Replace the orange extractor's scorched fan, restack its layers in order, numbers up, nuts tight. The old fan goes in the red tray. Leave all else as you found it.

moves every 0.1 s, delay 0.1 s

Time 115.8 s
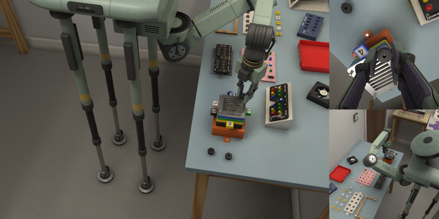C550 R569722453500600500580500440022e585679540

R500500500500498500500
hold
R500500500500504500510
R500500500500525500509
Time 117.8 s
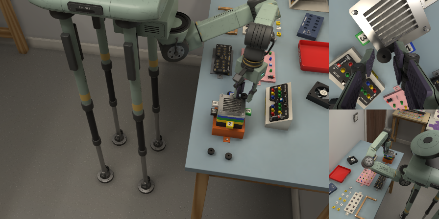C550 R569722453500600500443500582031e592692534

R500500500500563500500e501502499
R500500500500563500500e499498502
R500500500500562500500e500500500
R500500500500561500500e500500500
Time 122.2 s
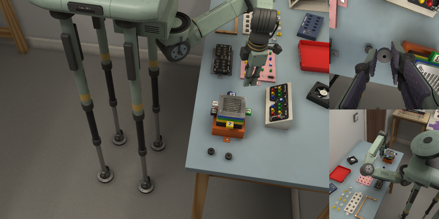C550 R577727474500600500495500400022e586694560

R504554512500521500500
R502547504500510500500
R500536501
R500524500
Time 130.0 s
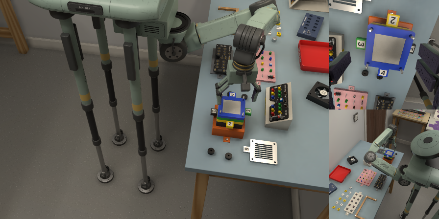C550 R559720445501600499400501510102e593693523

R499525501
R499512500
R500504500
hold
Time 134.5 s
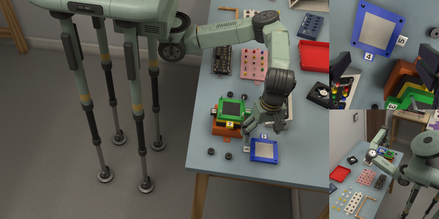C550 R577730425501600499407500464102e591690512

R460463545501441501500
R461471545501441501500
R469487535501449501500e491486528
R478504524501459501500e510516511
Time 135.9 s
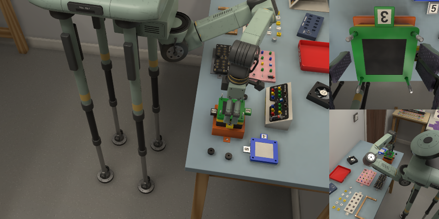C550 R558732445500600500483500401102e591687529

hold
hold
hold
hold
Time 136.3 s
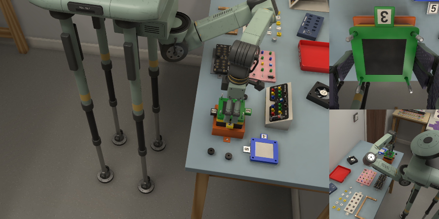C550 R558732445500600500483500401089e591687529

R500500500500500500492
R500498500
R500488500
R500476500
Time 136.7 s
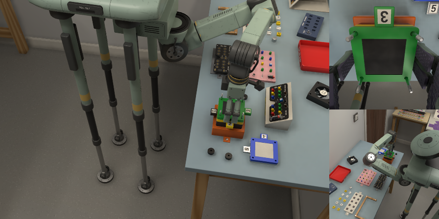C550 R558732445500600500483500401089e590686528

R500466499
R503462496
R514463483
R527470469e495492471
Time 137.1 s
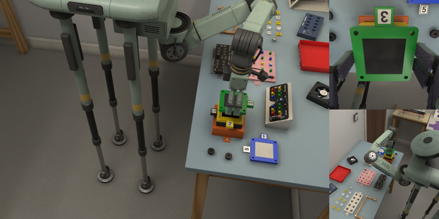C550 R560717444500600500483499401090e587680526

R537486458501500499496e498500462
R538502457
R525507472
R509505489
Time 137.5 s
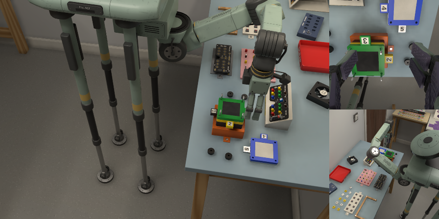C550 R574712428499600501483501401084e586681511

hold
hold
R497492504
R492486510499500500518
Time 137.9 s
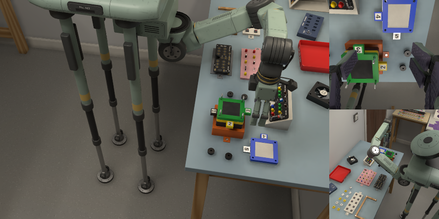C550 R574713427500600501483501401084e586680512

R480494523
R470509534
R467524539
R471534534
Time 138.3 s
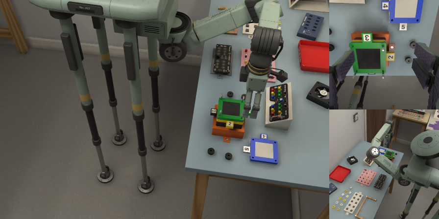C550 R564714440501600499483499401102e587679523

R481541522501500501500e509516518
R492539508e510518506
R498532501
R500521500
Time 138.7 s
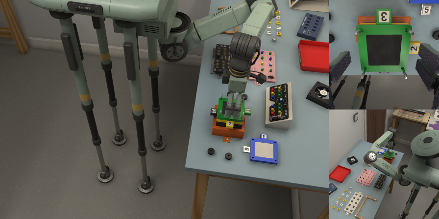C550 R558728445501600500483500401102e590686528

R500509500
R500503500
hold
hold
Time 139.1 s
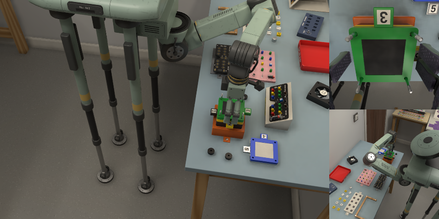C550 R558732445500600500483500401102e591687528

R500500500500500500482
hold
hold
hold
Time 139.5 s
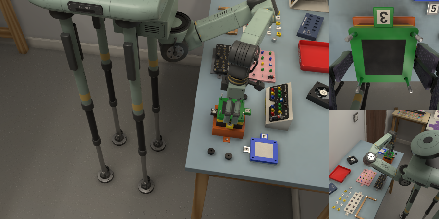C550 R558732445500600500483500401090e591687528

hold
hold
R500500500500500500492
R500498500
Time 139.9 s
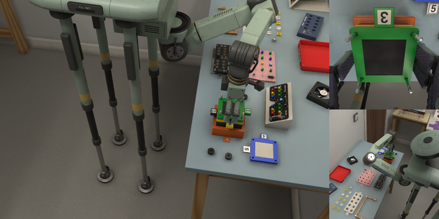C550 R558732445500600500483500401089e591687528

R500488501
R500476500
R500469500
R502467498
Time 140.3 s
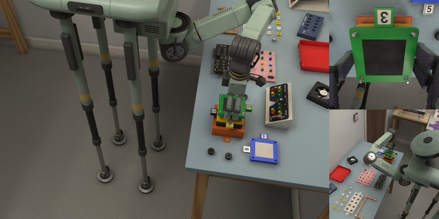C550 R558724445500600500483500401089e589683528

R511470488
R521476476
R533487461e499500467
R541500452e501508460
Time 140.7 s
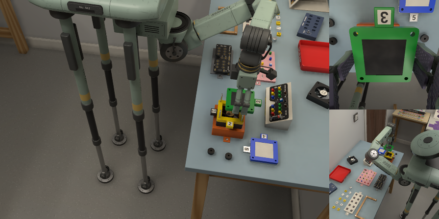C550 R567714436499600500483500401089e587680520

R544515450
R541529454
R530546466
R520560478
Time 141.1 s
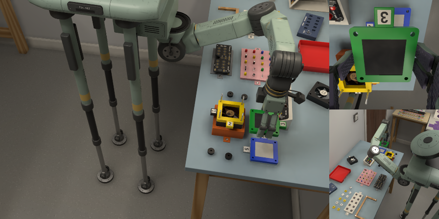C550 R583725418499600501483501401089e588687504

R509559490
R502552497
R499535500
R499520500
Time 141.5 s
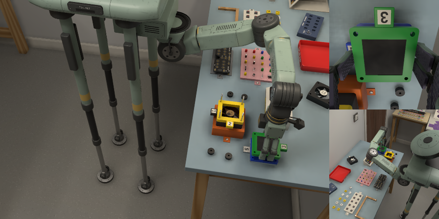C550 R585746415500600500483500401089e592696505

R500508500
hold
hold
hold
R500500500500500500513
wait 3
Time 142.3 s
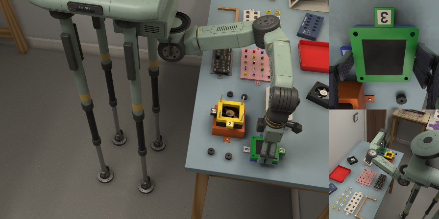C550 R585748415500600500483500401089e593697505

hold
R500498500
R499488501500503500500
R497476503500509500500
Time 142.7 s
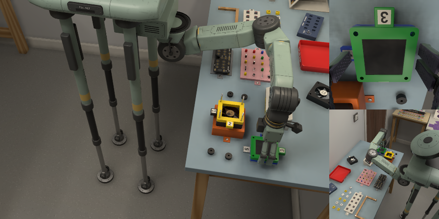C550 R585747415500600500483500402102e592697505

R491462510500520500500
R484455519500531500500e498489510
R476454528500541500500
R470459535501547500500
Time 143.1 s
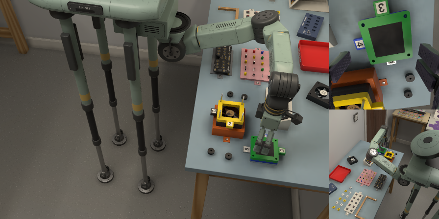C550 R580731421500600499451499413102e591692509

R465466540501552500500
R464474541501553500500
R466485539501552500500e502499521
R470496534501550501500e500496521
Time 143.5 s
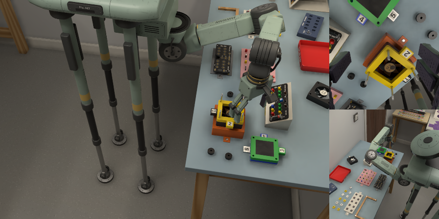C550 R566718437501600499405500469102e592691518

R480510523501537501500e500499518
R489524512501523501500e504509510
R496535504501510501500
R499538500
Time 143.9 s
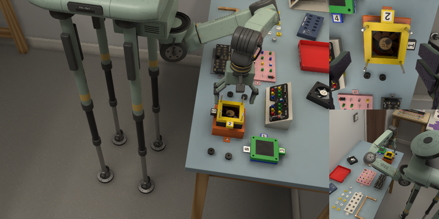C550 R559724445500600499401500516102e594693524

R500530500
R500520500
R500509500
R500503500500500500500
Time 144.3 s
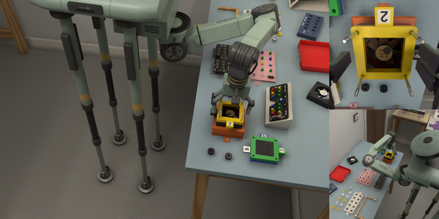C550 R558735445500600500401500517102e595698524

R500500500
hold
R500500500500500500482
R500500500
hold
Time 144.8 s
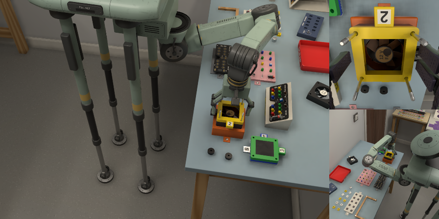C550 R558735445500600500401500517099e595698524

hold
hold
hold
R500500500500500500492
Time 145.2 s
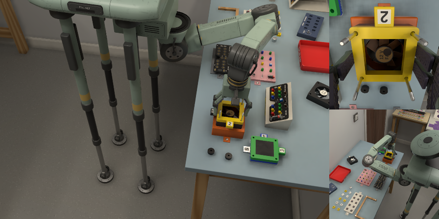C550 R558735445500600500401500517089e595698524

hold
hold
hold
hold
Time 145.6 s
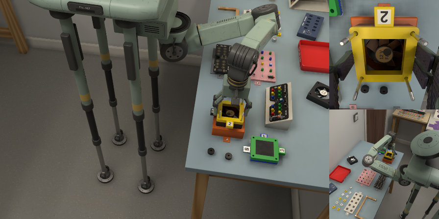C550 R558735445500600500401500517089e595698524

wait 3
R500498500
R500488500
R500477500
R500469500
R501465499
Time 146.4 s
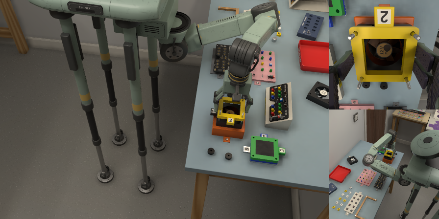C550 R559725445500600500401500517089e594694524

R503463497
R507464492
R519474478
R531487463
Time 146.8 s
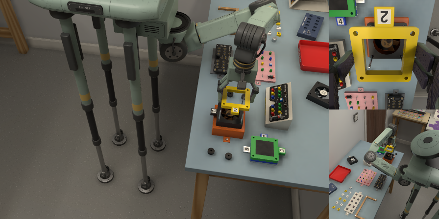C550 R562713441500600500401500517089e591687519

R538503455
R540515455
R539527457
R534536462
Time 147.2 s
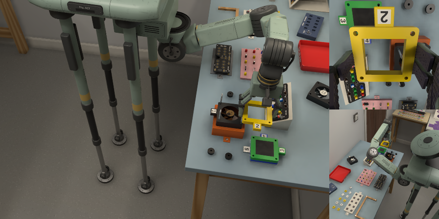C550 R578717423499600501401499517089e590690506

R524546473e506525484
R513552485e510530496
R505549494
R501540498e506514506
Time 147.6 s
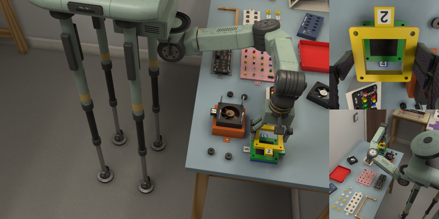C550 R585737415500600500401500517089e593700502

R500526500e502502506
R500516501e500495505
hold
R500502500
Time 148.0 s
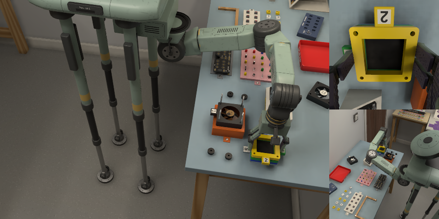C550 R585745415500600500401500517089e593700504

hold
hold
R500500500500500500513
hold
hold
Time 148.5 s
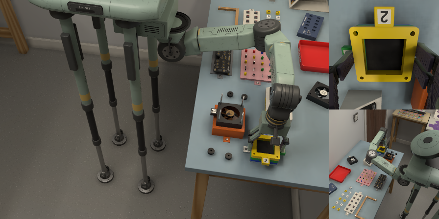C550 R585745415500600500401500517095e593700504

hold
hold
R499499500500499500500
R498492502500494500500
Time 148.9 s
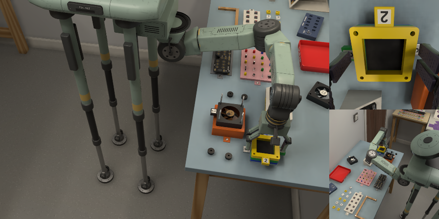C550 R585745415500600500401500516102e593700504

R496482505500487500500
R488471514500475500500
R479464524500463500500
R471460533500454500500
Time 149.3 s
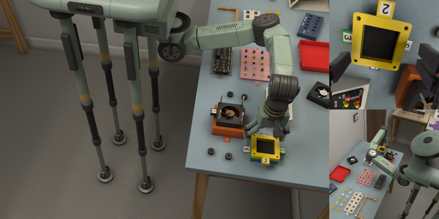C550 R580734421500600500402500482102e592692509

R467462538500450501500e492472530
R465466541501448501500e492477531
R465472541501448501500e488475532
R468485536501450501500e494488526
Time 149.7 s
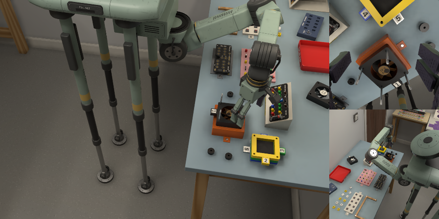C550 R566720437500600499439500421102e587681522

R473500530501454501500e503504518
R485520518501468501500e507512511
R495535507501485501500e507513507
R499543501501495501500e508516503
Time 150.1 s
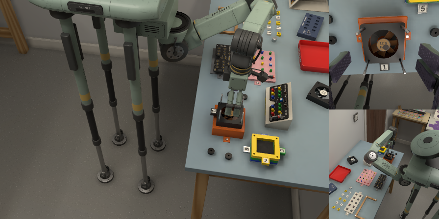C550 R559726445500600500482500402102e589683528

R500541500e508516502
R499531500e507513501
R499520500
R500509500
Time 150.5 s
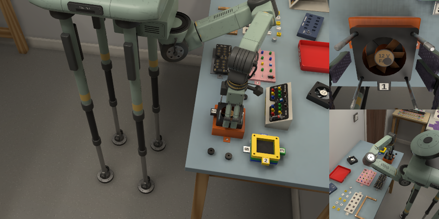C550 R558739445500600501483500401102e591688528

hold
hold
R500500500
R500500500500500500482
hold
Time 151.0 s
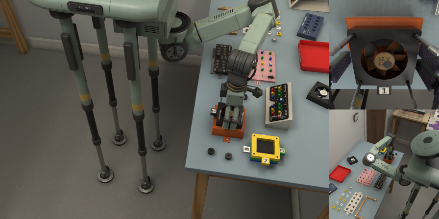C550 R558740445500600500483500401102e592689529

hold
hold
hold
hold
